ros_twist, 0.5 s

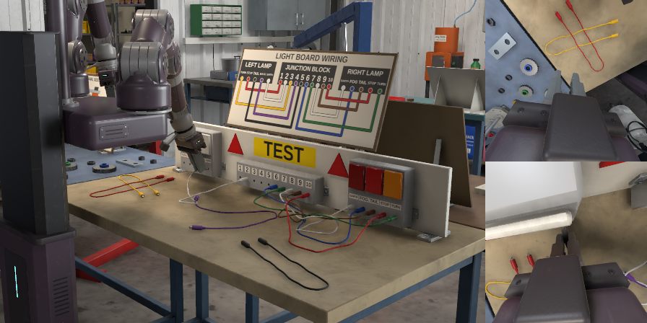R 506 149 61, 41 -1 -91, -1 -100 0, 11. L 329 374 260, 9 -11 -99, -71 -71 1, 21. Base. Camera -802 -1442 530, 67 71 -21, 73 -69 0

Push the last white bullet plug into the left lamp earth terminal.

right_twist: {linear: {x: 0.038, y: 0.000, z: 0.007}, angular: {x: 0.00, y: 0.00, z: 0.00}}
right_gripper: {position: 0.000}
left_twist: {linear: {x: -0.002, y: 0.000, z: 0.000}, angular: {x: 0.00, y: 0.00, z: 0.00}}
left_gripper: {position: 0.021}
cmd_vel: {linear: {x: -0.001, y: 0.000}, angular: {z: 0.001}}
